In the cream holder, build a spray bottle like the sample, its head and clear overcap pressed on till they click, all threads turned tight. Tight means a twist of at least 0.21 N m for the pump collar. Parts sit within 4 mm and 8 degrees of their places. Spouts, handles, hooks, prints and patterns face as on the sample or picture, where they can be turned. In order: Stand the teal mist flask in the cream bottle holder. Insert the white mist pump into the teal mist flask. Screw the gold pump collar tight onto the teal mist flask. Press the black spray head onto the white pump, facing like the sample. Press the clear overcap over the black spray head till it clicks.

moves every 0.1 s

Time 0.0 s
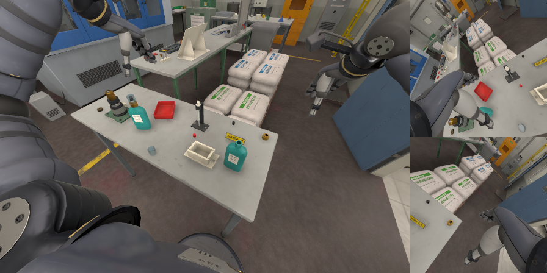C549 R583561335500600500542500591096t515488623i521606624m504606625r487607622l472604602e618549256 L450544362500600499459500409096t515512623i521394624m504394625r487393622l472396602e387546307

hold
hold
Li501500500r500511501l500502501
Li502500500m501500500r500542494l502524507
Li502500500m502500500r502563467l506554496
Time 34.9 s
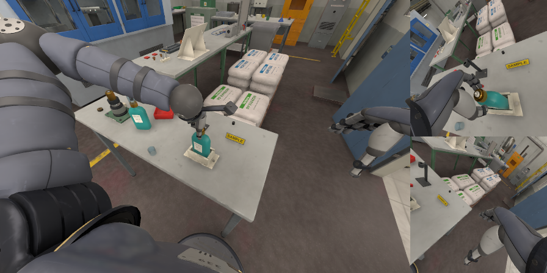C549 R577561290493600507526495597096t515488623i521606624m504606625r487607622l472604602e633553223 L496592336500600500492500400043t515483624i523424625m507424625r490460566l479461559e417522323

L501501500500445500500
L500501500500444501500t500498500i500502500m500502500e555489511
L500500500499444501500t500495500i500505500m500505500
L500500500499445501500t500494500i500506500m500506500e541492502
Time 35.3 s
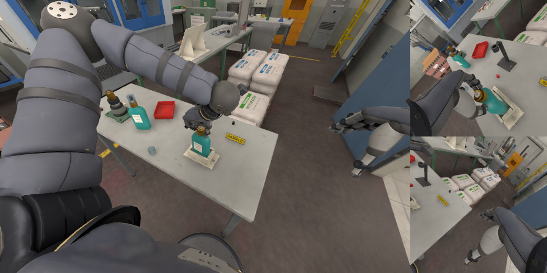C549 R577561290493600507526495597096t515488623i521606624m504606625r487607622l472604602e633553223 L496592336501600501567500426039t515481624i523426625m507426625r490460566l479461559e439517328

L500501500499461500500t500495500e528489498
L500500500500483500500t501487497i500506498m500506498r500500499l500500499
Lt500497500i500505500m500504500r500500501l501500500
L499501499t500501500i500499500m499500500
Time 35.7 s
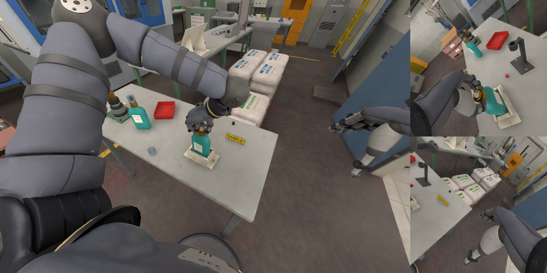C549 R577561290493600507526495597096t515488623i521606624m504606625r487607622l472604602e633553223 L497593336500600501589500454028t515475624i524432625m507432625r490460566l479461559e446514327

Lt501484496i499508498m499508497r500500499l500500499
Lt504466487i498515495m499515494r500500497l500500497
L500501500t505458480i498521493m499520491
L500502500t505461481r500500497l501500497
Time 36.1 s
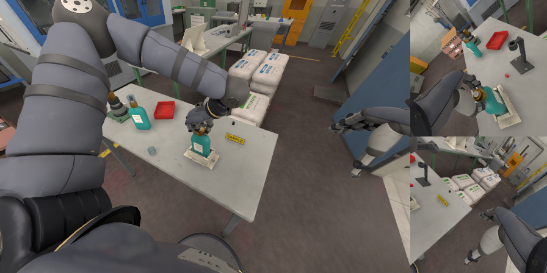C549 R577561290493600507526495597096t515488623i521606624m504606625r487607622l472604602e633553223 L497593336500600500589500454023t516471623i524433625m504433624r490460563l479461557e446515327

Lt504461481i497523492m500521491r500500497
L500502500r500500497l501499498
Lr500500497l500500498
Lt504463482i496521492m501519492l500500498
Lt503465484i497520493m501518493r500499497l500500498
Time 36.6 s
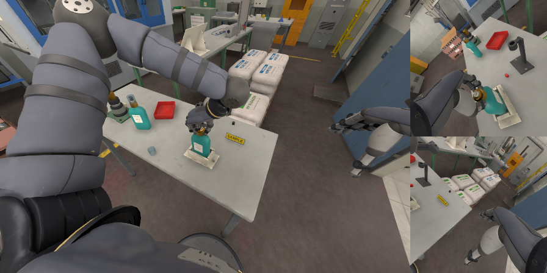C549 R577561290493600507526495597096t515488623i521606624m504606625r487607622l472604602e633553223 L497593336500600501589500454023t516471623i524433625m505433624r491460559l479460553e447515327

L499502500499516500500t503466485m501517493l500499498
L499502500499538500500i497519494
L499502500500552500500t503467486r499499499l500499499e467498494
L499502499500556500500
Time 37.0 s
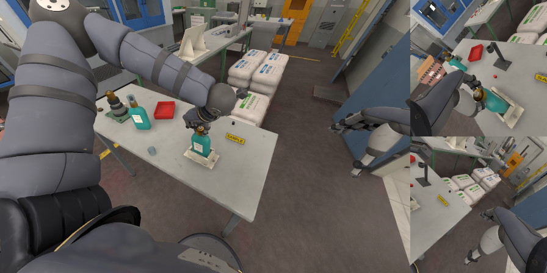C549 R577561290493600507526495597096t515488623i521606624m504606625r487607622l472604602e633553223 L496593336500600500559500419023t516471624i524433625m506433624r490459557l479459552e438514326

L499502499500556500500t502468486i497518494m500516493r499499499l500499499e448508490
L499502500500556500500t502468487r500499499
L499502500500556500500m500516494e438522483
L499502499500555499500r500498499
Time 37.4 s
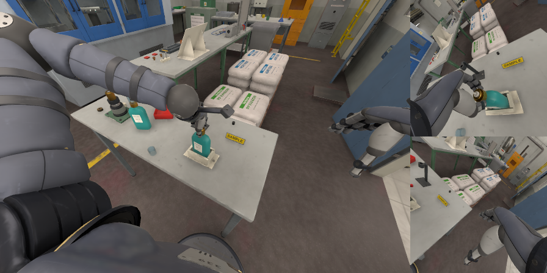C549 R577561290493600507526495597096t515488623i521606624m504606625r487607622l472604602e633553223 L496593336499600500471499404024t516472624i524433625m507433625r490458556l478458551e415520321

L499502499500550499500
L499502500500545500500e464522482
L500502500500541500500
L500502500500539500500
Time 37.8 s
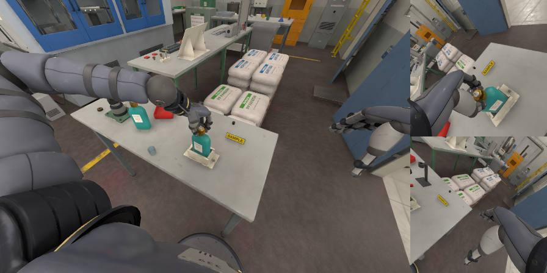C549 R577560290493600507526495597096t515488623i521606624m504606625r487607622l472604602e633553223 L496593336499600500419499442024t516472624i524433625m507433625r490457556l478458551e399528314

L499502501500538499500e488522497
L499502501500538499500t501469487e494527503
L499502501500539500500e501526508
L500502501500540500500e507526512
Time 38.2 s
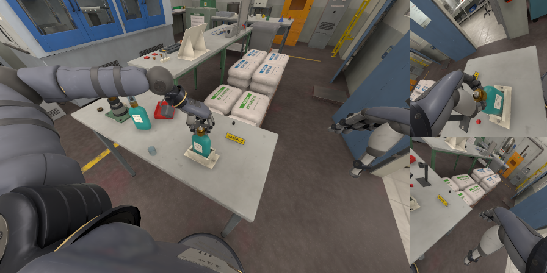C549 R577561290493600507526495597096t515488623i521606624m504606625r487607622l472604602e633553223 L496593336499600501400499495024t515472624i524433625m507433625r490457556l478458551e396538315

L500502501500543500500e513525516
L500502501499548500500
L500502500499553500500
L500502500500556500500
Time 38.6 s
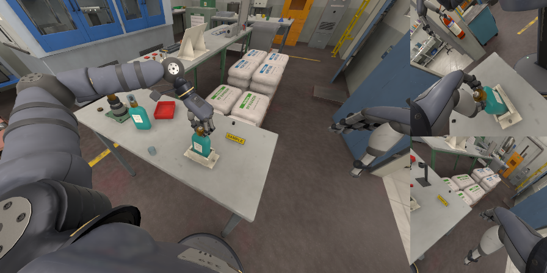C549 R577561290493600507526495597096t515488623i521606624m504606625r487607622l472604602e633553223 L496593336500600500416500554024t515472624i524433625m507433625r490457556l478458551e405545323

L501503500500557500500
L501503500500557501500e547500523
L500502500500556501500t502469488i498517495m499516494e547495519
L500502500500556501500e546493515
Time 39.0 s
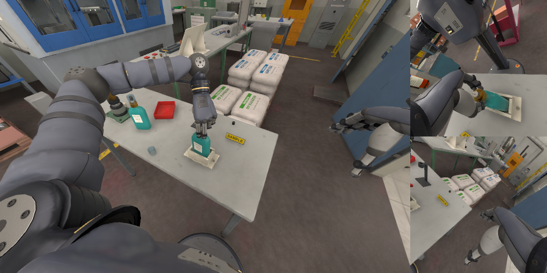C549 R577561290493600507526495596096t515488623i521606624m504606625r487607622l472604602e633553223 L496593336501600501493499600024t515472624i524433625m507433625r490457556l478458551e424545332

L501503500500556501500e543491511
L501503500500556501500e540479506
L501502500500557501500t502470488i497515495m499514494e538464500
L500502500500557501500t502471489e532459495
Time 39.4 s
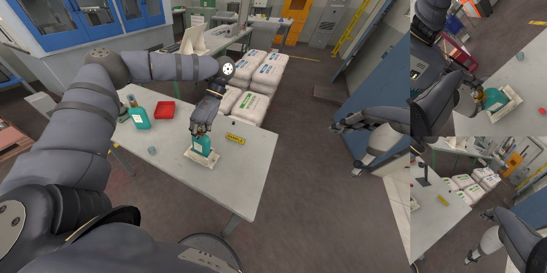C549 R577561290493600507526495597096t515488623i521606624m504606625r487607622l472604602e633553223 L497593336501600500569499572024t515472624i524434625m506433625r490457556l478458551e441536334

L500502500500551501500e525468494
L500502500500531501500t503469488i498516495m500515494
Lt503468487i498517494
hold
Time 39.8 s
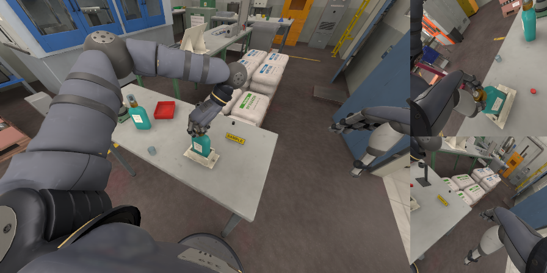C549 R577561290493600507526495597096t515488623i521606624m504606625r487607622l472604602e633553223 L497593336500600500591500542024t515472624i524434625m505433625r490457556l478458551e447528333

hold
Lt501475491i498513496m500512496
L500501500t500491498i499504499m500504499
Lt500501500i500499500m500499500
